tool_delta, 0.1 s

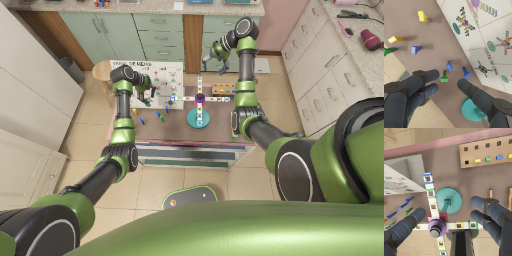R 108 597 617, -14 99 6, 99 15 -8, 65, tips 0 -42 145, 12 41 147, -12 41 147. L -238 728 539, 3 100 -2, 63 0 78, 26, tips 0 22 145, 12 -21 146, -12 -21 147. Base. Camera 934, 0 90 44, 100 0 0

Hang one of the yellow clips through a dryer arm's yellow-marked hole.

R500500500500500500501t500499500i500501500m500501500 L552466539500501489499t500500500i500500500m500500500 B500500500
